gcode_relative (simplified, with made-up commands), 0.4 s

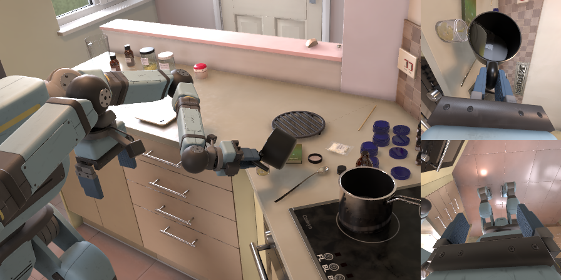R 432 22 342, 0 0 -100, 0 -100 0, 94. L 518 472 113, 66 70 -28, 40 0 92, 19. Camera 994 -487 833, -46 72 -52, 87 47 -11

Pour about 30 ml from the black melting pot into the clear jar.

T2 G91 G1 X-0.9 Y0.1 Z0.4 A-0.2 B-0.3 C0.0 S0.0
